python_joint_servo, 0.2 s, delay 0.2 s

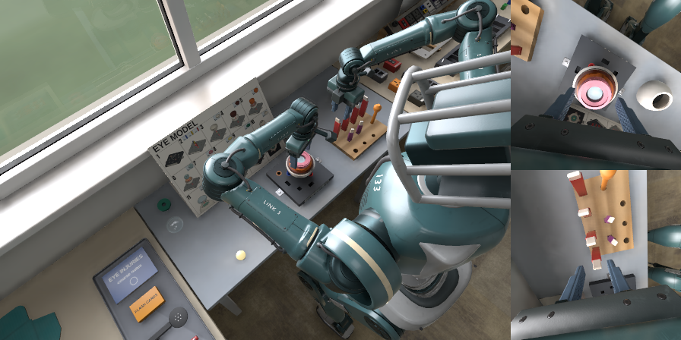R joints 122 45 -127 111 -72 70 144, 427 -211 150, -1 1 -100, -100 -2 1, 41. L joints 103 17 -103 104 -80 78 -79, 395 9 139, 0 0 -100, -28 96 0, 74. Torso joints 346. Base. Camera 15 417 970, 45 -27 -85, -63 -77 -9
right.servo_j([2.131, 0.784, -2.222, 1.933, -1.262, 1.227, 2.518])
right.gripper.move(0.041)
left.servo_j([1.795, 0.293, -1.797, 1.809, -1.400, 1.369, -1.382])
left.gripper.move(0.074)
torso.move(0.346)
base.move(0.000, 0.000, 0.000)

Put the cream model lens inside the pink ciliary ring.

right.servo_j([2.132, 0.785, -2.222, 1.934, -1.261, 1.228, 2.518])
left.servo_j([1.857, 0.538, -1.781, 2.016, -1.377, 1.413, -1.418])
left.gripper.move(0.045)
